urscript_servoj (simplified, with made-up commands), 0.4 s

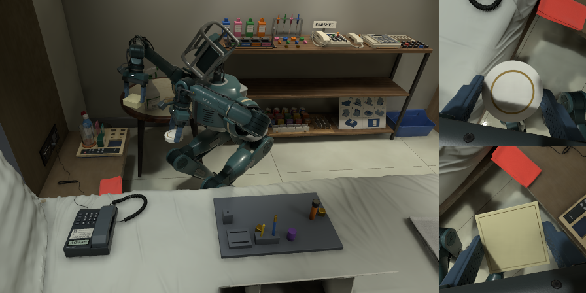R joints 141 46 -103 110 122 -89 -144, 389 -160 835, 24 12 -96, 46 -89 1, 74. L joints 132 48 -95 114 115 -92 49, 387 163 809, 24 -7 -97, -31 -95 -1, 73. Torso joints 14. Base. Camera 970 1106 1547, -54 -61 -59, -77 64 4
right: servoj([2.4655, 0.8086, -1.8031, 1.9226, 2.1242, -1.5503, -2.5191])
right: rq_move(84)
left: servoj([2.3079, 0.8316, -1.6665, 1.9909, 2.0129, -1.6143, 0.8582])
left: rq_move(87)
set_torso([0.014])
set_base([0.000, 0.000, 0.0000])

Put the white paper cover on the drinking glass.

right: servoj([2.4665, 0.8091, -1.8024, 1.9227, 2.1247, -1.5509, -2.5189])
right: rq_move(89)
set_base([0.001, -0.002, -0.0378])
